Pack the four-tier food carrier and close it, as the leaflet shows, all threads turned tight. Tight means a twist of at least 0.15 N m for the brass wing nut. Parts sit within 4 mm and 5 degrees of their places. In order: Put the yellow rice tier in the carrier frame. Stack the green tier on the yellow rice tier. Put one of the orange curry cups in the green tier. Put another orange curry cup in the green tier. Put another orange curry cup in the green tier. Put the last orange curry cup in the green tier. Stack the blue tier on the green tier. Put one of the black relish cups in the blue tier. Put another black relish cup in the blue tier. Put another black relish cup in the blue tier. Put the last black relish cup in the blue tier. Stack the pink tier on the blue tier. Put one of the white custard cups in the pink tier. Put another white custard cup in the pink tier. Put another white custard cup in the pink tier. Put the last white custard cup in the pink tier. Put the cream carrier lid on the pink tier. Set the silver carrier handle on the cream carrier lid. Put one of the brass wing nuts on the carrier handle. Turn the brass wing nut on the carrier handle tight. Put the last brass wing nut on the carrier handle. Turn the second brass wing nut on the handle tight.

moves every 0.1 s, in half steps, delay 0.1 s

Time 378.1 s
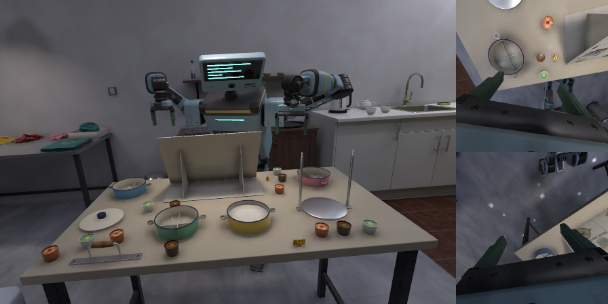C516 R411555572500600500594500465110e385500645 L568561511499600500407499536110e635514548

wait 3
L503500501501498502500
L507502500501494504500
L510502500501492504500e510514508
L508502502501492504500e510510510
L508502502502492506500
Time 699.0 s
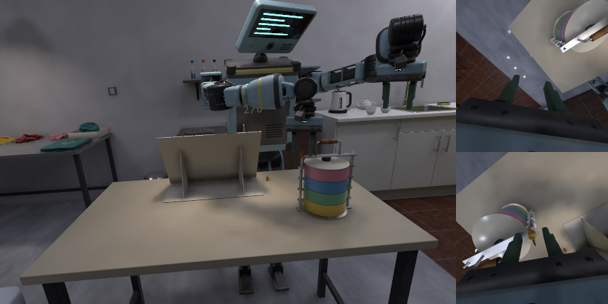C516 R561565444499600500400499502042e493514478 L630528436511599509434500576050e649496500

R500500500502382499500
R500500500503384501500
R499500498501384502500
R500500500500384500500
R500500500502384499500
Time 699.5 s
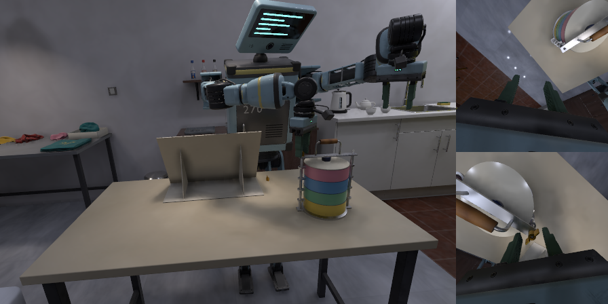C516 R561565444499600500454500411042e492513478 L630528436511599509434500576050e649496500

R500500500503382501500
R500500500503382501500
R500500500502384499500
R499500498502384499500
R499500498503392501500
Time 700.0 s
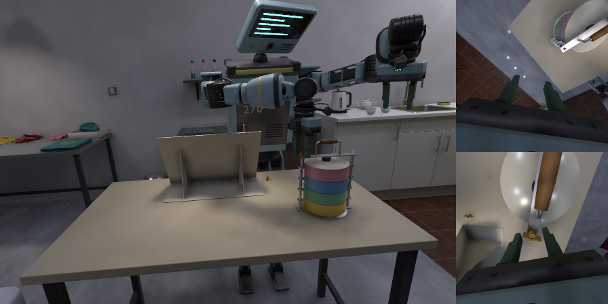C516 R561565444500600500559500420042e492512478 L630528436511599509434500576050e649496500

R500500500501434502500
R500500500500476500500
hold
hold
R500500500500506500460
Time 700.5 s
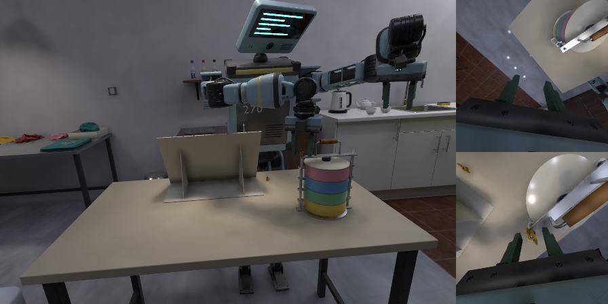C516 R561565444500600500587500451042e492512478 L630528436511599509434500576050e649496500

R500500500500516500460
R500500500500554500460
R500500500498596501500
R500500500498614501500
R500500500497616499500
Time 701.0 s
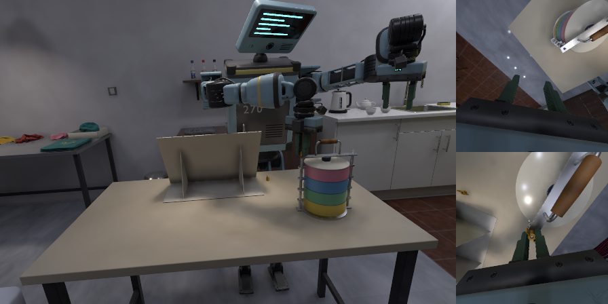C516 R561565444500600501551501414013e493512478 L630528436511599509434500576050e649496500

R500500500497616499500
R500500500498616501500
R500500500498618501500
R500500500497612502500
R500500500497584502500
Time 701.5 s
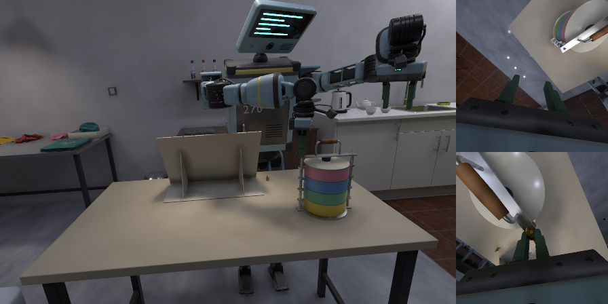C516 R561565444500600501446501416013e492513478 L630528436511599509434500576050e649496500

R500500500498554501500
R500500500498540501500
R500500500498538501500
R500500500498538501500
R500500500498542501500
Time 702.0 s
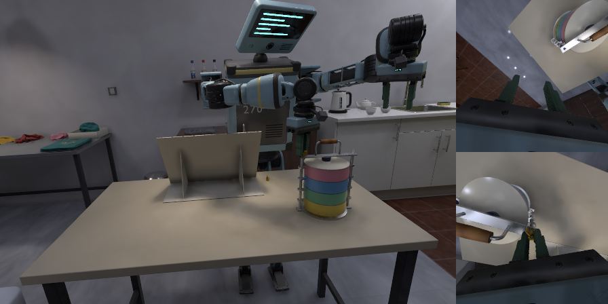C516 R561565444500600501412500452013e492513478 L630528436511599509434500576050e649496500

R499500498498566501500
R499500498497598502500e501510502
R499500498497614502500
R499500498497610502500
R499500498497572502500
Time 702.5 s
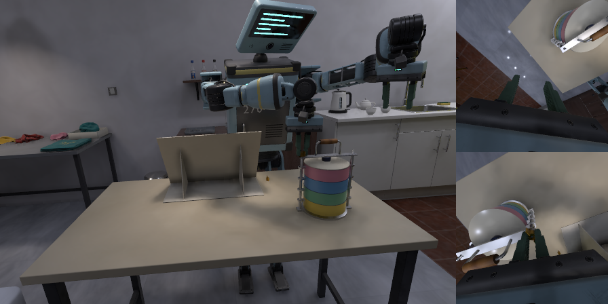C516 R561565444500600501405500530013e492515479 L630527436511599509434500576050e649496500

hold
R499500498498504501500
hold
R499500498498500501529
R499500498498498501500
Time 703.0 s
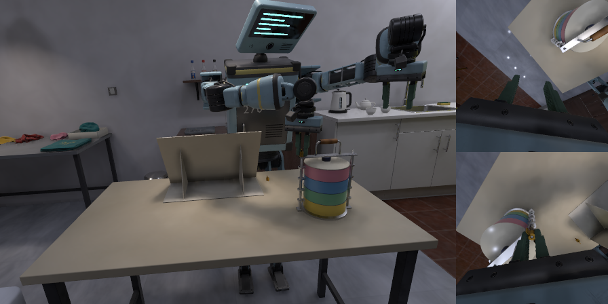C516 R561565444500600501413500550013e492515479 L630528436511599509434500576050e649496500

R500500500498488501500
R501500502500450500500
R501500502502408499500
R500500500502388499500
R500500500500384500500
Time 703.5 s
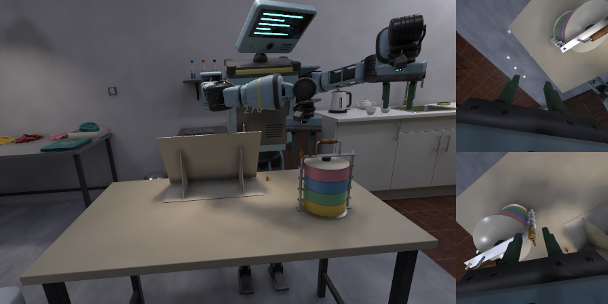C516 R561565444500600500400500504042e492514478 L630528436511599509434500576050e649496500

R500500500500384500500
R500500500502382499500
R500500500502382499500
R500500500502384499500
R501500502500384500500
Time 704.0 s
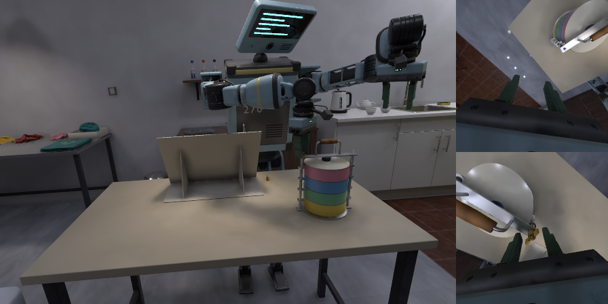C516 R561565444501600500452501412042e492513478 L630528436511599509435500576050e649496500

R501500502500384500500
R500500500503384501500
R500500500503382501500
R500500500502384499500
R500500500502390499500
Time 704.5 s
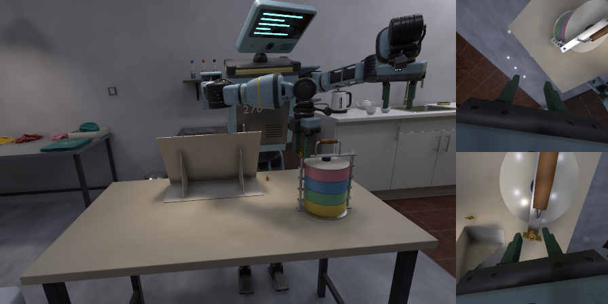C516 R561565444500600501558501418042e492513478 L630528436511599509434500576050e649496500

R500500500500428500500
R500500500500472500500
hold
hold
R500500500500506500460
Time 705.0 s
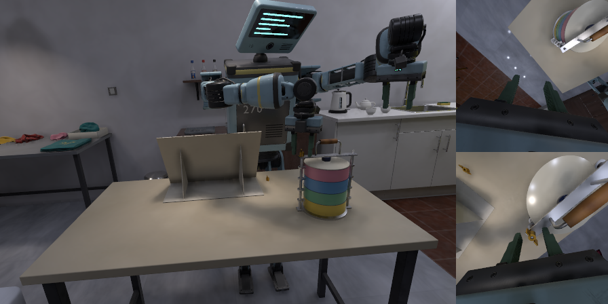C516 R561565444500600502587500450042e492512478 L630528436511599509434500576050e649496500

R500500500500516500460
R500500500500554500461
R500500500498594501500
R500500500498612501500
R500500500498616501500
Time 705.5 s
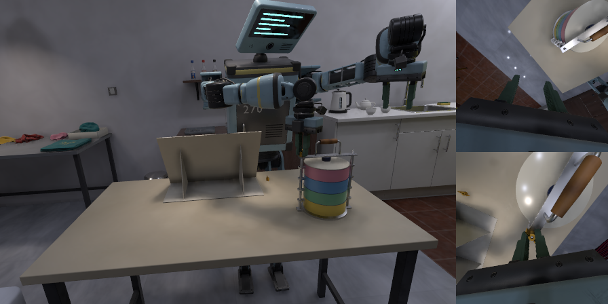C516 R561565444501600501552501414013e492513478 L630528436511599509434500576050e649496500

R500500500499618503500
R500500500499618503500
R500500500499616503500
R500500500498612501500
R500500500498584501500
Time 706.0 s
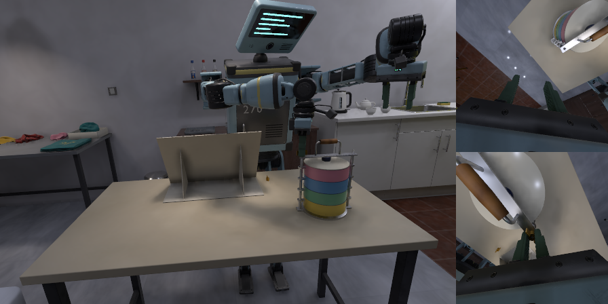C516 R561565444501600501446502416013e492513478 L630528436511599509434500576050e649496500

R500500500500554500500
R500500500500540500500
R500500500501538502500
R500500500501538502500
R501500502500542500500
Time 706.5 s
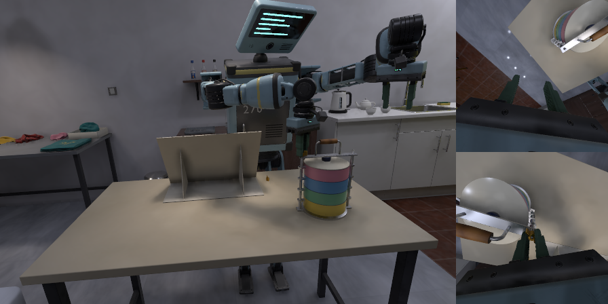C516 R561565444501600502412501452013e492513478 L630528436511599509434500576050e649496500

R501500502498568501500
R501500502499598503500
R500500500499612503500
R501500502499610503500e503510501
R501500502499572503500
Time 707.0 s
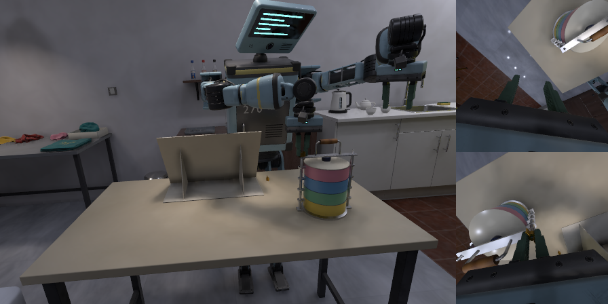C516 R561565444501600501405500530013e492515478 L630528436511599509435500576050e649496500

R501500502500526500500
R501500502500504500500
hold
R501500502500498500529
R501500502500496500500
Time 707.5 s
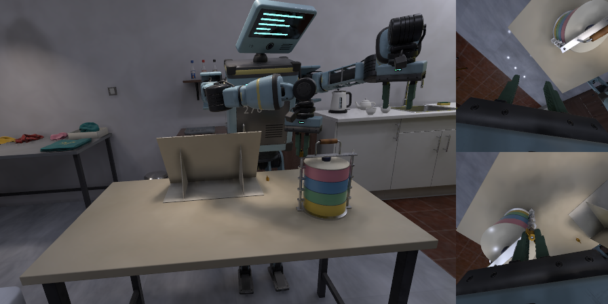C516 R561565444501600501414500550013e492515478 L630528436511599509435500576050e649496500

R500500500500488500500
R499500498500450500500
R499500498500408500500
R500500500500388500500
R500500500499384498500
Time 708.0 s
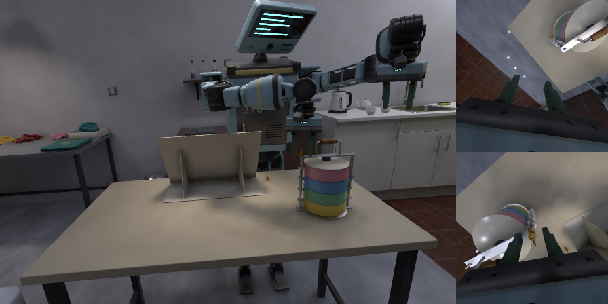C516 R561565444500600501400500504042e492514478 L630528436511599509434500576050e649496500

R500500500499384498500
R499500498500384500500
R500500500502382499500
R500500500502382499500
R499500498499384498500
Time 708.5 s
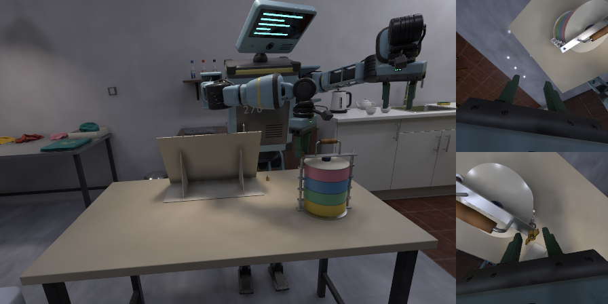C516 R561565444501600501452501412042e492513478 L630528436511599509434500576050e649496500

R500500500499384498500
R500500500502384499500
R500500500502384499500
R500500500499382498500
R500500500499388498500
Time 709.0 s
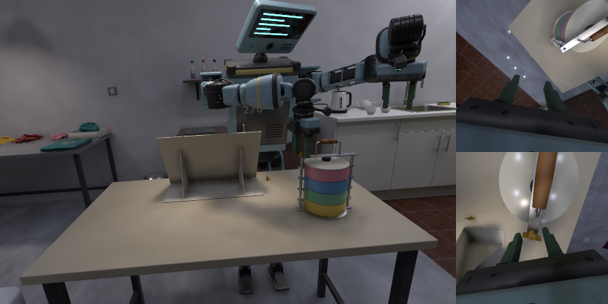C516 R561565444502600501557500418042e491513478 L630528436511599509434500576050e649496500

R500498500500428500500
R500500500500474500500
hold
hold
R500500500500504500460
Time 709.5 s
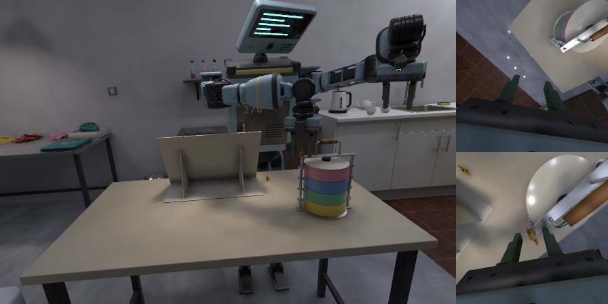C516 R561565444502600501587499450042e491513478 L630528436511599509434500576050e649496500

R500500500500516500460
R500500500501554502467
R500500500501594502500
R500500500500614500500
R500500500500618500500
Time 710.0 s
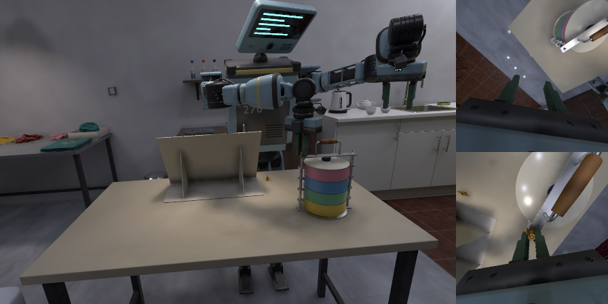C516 R561565444502600501551500414013e491513478 L630528436511599509434500576050e649496500

R502500499501616502500
R502500499501616502500
R502500499501616502500
R502500499501616502500
R502500499501618502500
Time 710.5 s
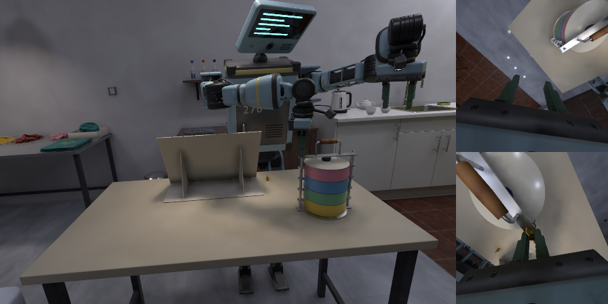C516 R561565444502600501446502416013e491513478 L630527436511599509435500576050e649496500

R502500499501618502500
R500500500500490500500
hold
hold
hold
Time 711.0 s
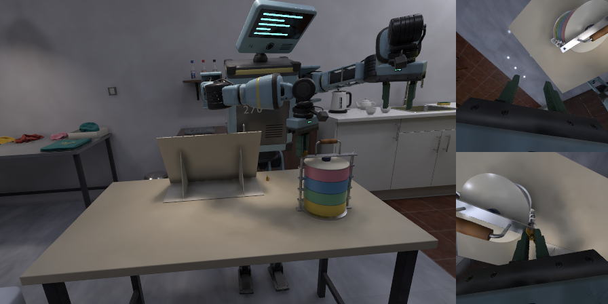C516 R561565444501600501424502435013e491513478 L630528436511599509434500576050e649496500

hold
R502500499500512500500
R502500499500526500500
R500500500500532500500
R500500500500532500500
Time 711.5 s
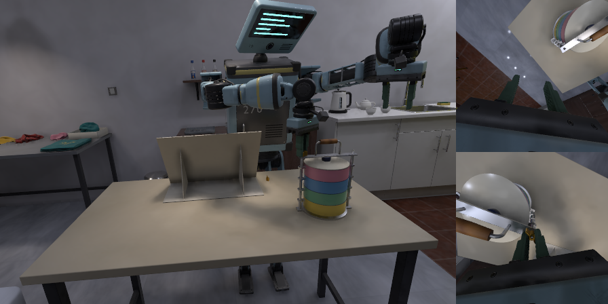C516 R561565444501600501417502444013e492513478 L630528436511599509434500576050e649496500

R500500500500520500500
hold
R500500500500504500500
hold
R500500500500504500529
hold
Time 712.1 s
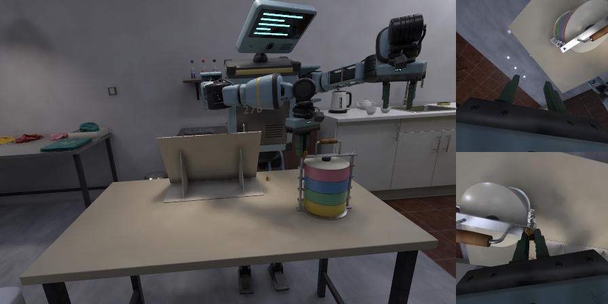C516 R561565444501600501411502454013e492513478 L630528436511599509434500576050e649496500

hold
hold
hold
hold
R500484500 L493504507500504500482
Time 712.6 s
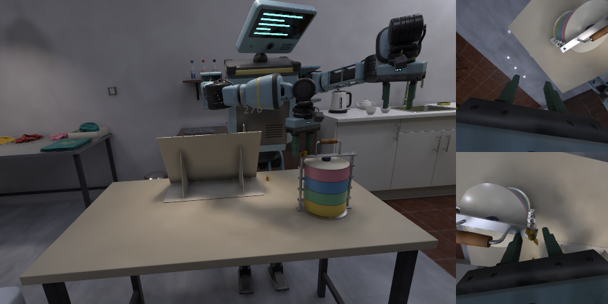C516 R561565444501600501411502455042e491513478 L630528436511599509434500576050e649496500

R500468500 L483512517500510500500e514500510
R497454499 L466522531498518501500e525494519
R490450500 L452530546497528502500e533488526
R461454500 L438538558496538501500e532486529
R430460497 L426544566496548501500e526496523
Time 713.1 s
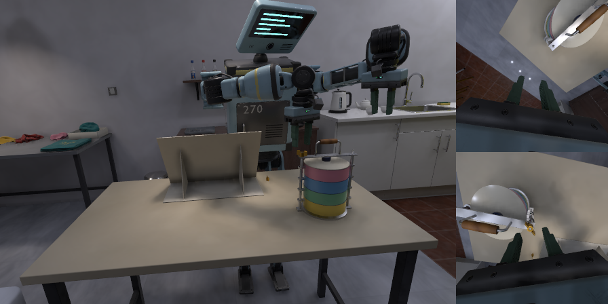C516 R557554444501600501411501455042e488508478 L619534445513599504452503588032e656494506

R399468495 L420546570497558502500e520512515
R383472493502500499500 L419548569496562505500e516520509
R376476494 L419548569495566506500e509520503
R377478495 L420548570495568506500
R385480495 L418546572497570507500
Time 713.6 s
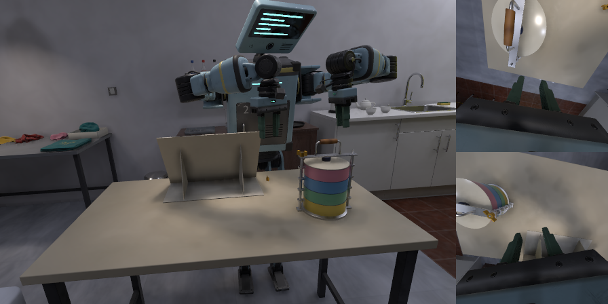C516 R526546442502600501411502455042e459505479 L597547464508599492510507599032e660499508

R397482496 L418546572497572507500
R424488496 L418548572497572507500
R454494498 L418548572498572508500
R480498499 L421546572500570510500
L421546572500568510500
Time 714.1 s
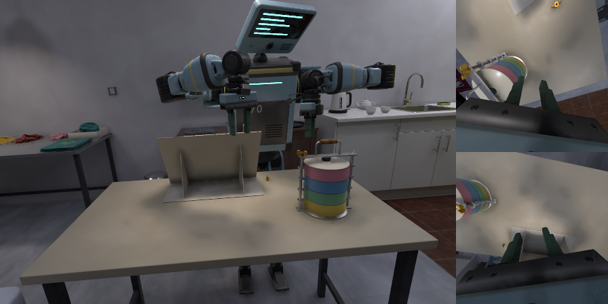C516 R508543442502600501411502455042e446505484 L574560484494599488570512570032e654507502

L419546573500566507500
L419546573500564507500
R499500498 L422546574503558508500
L424544573503552508500
L432540564503542505500
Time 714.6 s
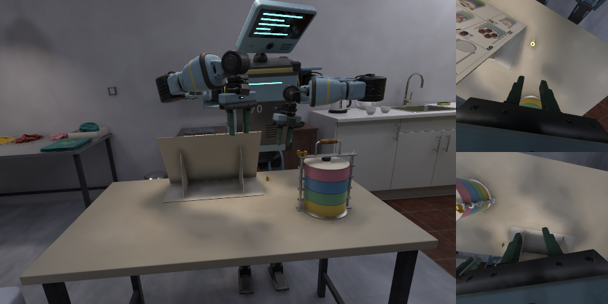C516 R508543442502600501411502455042e446505484 L552573504483598496596518520032e638517493

L444532553502532503500
L462522536501522502500
L478514520501512502500
L490506510
hold
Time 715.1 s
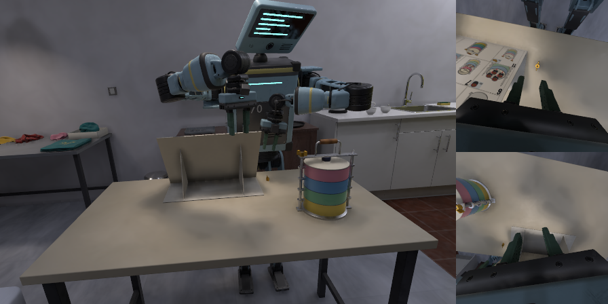C516 R508543442502600501411502455042e446505484 L542579513481598501598519502032e627522489

hold
L502500499500500500500
hold
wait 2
L500512500
L499526498
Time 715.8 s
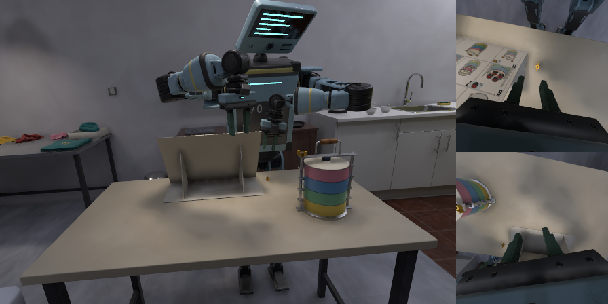C516 R508543442502600501411502455042e446505484 L542580513481598501598519502032e627523489

L496546498498500501500
L496564498
L496574498
L497572495
L498554497498500501500
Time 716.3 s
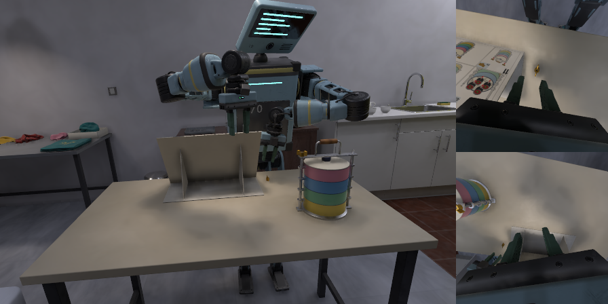C516 R508543441502600501411502455042e446505484 L541597512481598500598519502032e626533491

L499532498
L499514498
hold
hold
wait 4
L500516500
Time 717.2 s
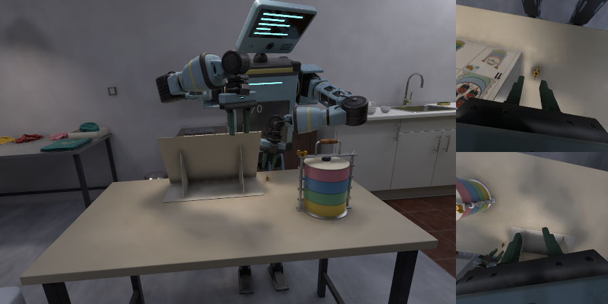C516 R508543442502600501411502455042e446505484 L541601512480598499598520502032e626536492

L500534500
L501548502
L500554500
L500546500
L500530500
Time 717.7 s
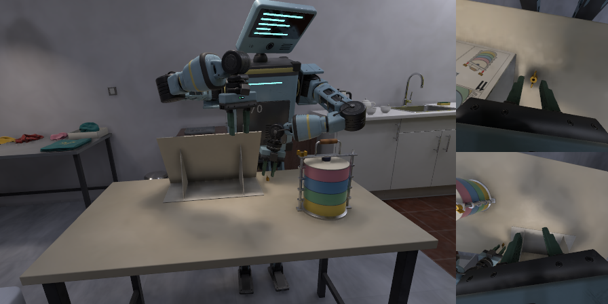C516 R508543441502600501411502455042e446505484 L541613512481598499598519502032e626543495

L500514500
hold
L500500500
hold
L500500500500498500468
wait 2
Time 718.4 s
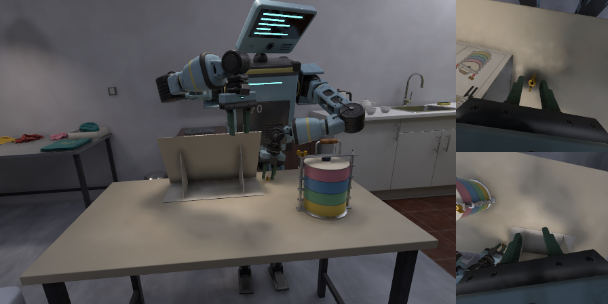C516 R508543441502600501411502455042e446505484 L541615512481598499598519503022e626544495

hold
hold
hold
L502488499e500486493
L503472501
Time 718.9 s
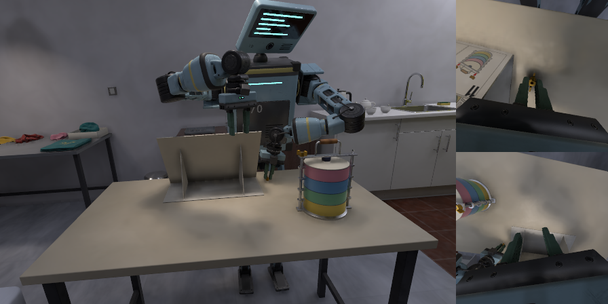C516 R508543442502600501411502455042e446505484 L542614512480598499598520503014e626543494

L509464499502490499500
L521462492502476499500
L540458484501458497500
L556454478501440497500
L562454474502426496500
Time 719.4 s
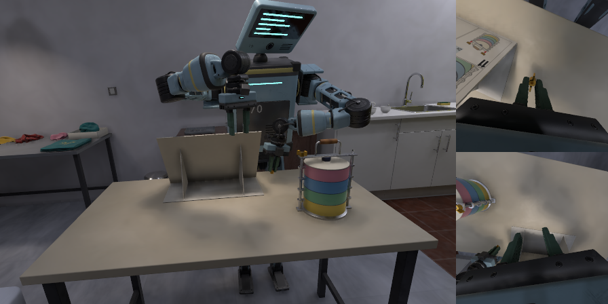C516 R508543441502600501411502455042e446505484 L550603509483598494593518533014e635538496

L564456470502418496500
L560458468502416496500
L558460467503416498500
L555462467505416497500
L552464466505414497500
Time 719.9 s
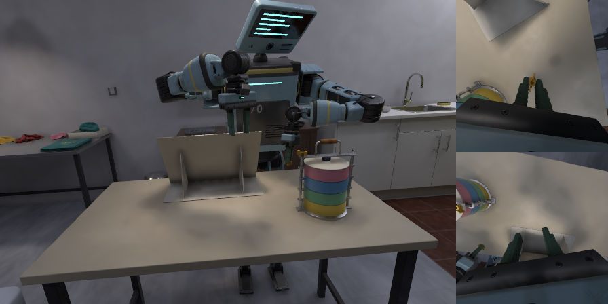C516 R508543442502600501411502455042e446505484 L567591500493599487541514590014e648535502

L548466467503414498500
L548466467503416498500e525482512
L545466466504416499500e524480510
L544466465503414501500e522484511
L541468464503414501500e521486512
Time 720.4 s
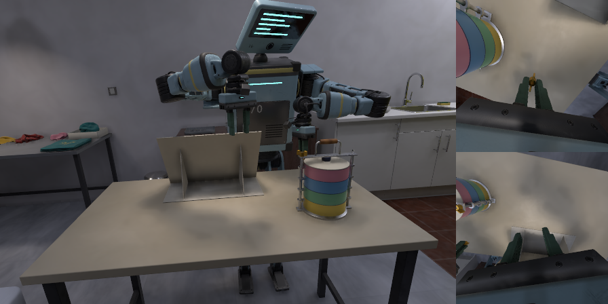C516 R508543442502600501411502455042e446505484 L580581491504599490462511592014e655531505

L540466463504416502500
L537468462504416502500
L537470462502414503500
L536468460501414502500
L534468457501414502500
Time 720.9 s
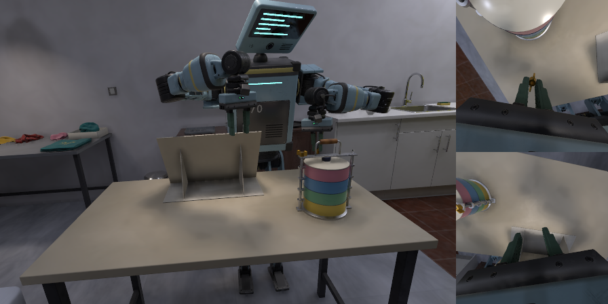C516 R508543441502600501411502455042e446505484 L590572481507600497407507535014e659528508

L532468456501416504500e509480503
L533468453501416504500e514462503
L532468448499414503500e508462502
L530466445497414502500e503476501
L529468443497416502500e498484497
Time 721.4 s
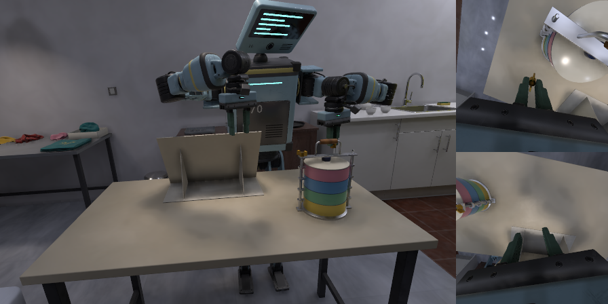C516 R508543441502600501411502455042e446505484 L599563467503600502410504456014e661520509

L530470438498416504500e494488492
L529468429497416502500e488486486
L526474426497418502500e482486481
L521484429497430502500
L517496437497444499500
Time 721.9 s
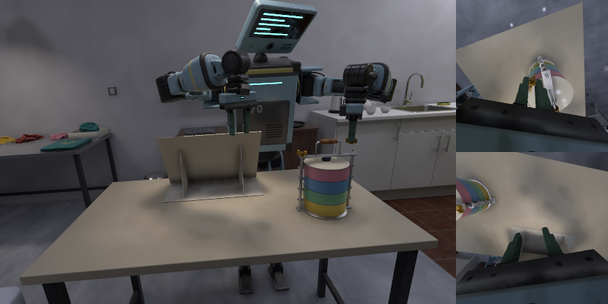C516 R508543441502600501411502455042e446505484 L607556449499600501466501406014e658517505

L509506457497462499500
L504514481497478499500
L501512494
L502504499500498500500
L500500500
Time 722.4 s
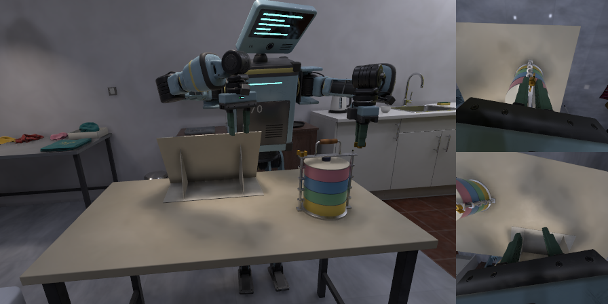C516 R508543442502600501411502455042e446505484 L608558443500600500486500401014e655518503

R500500500
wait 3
L488500504498500501500
L477502506
L480508506
L488510504
